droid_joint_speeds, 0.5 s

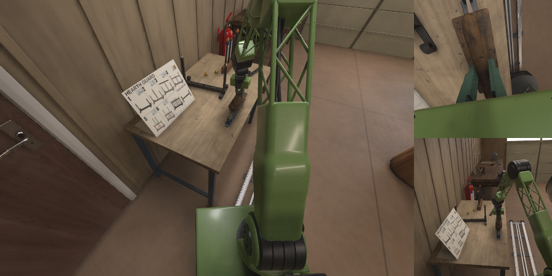R joints 3 40 107 -14 30 40, 849 -69 855, 7 -12 -99, -51 -86 7, 21. Torso joints 573. Base. Camera 17 189 1488, 62 -4 -78, -6 -100 0

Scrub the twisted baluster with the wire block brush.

[-0.03, -0.04, 0.11, -0.03, -0.06, 0.07, 1.00, -0.001, -0.001, 0.000, 0.001]
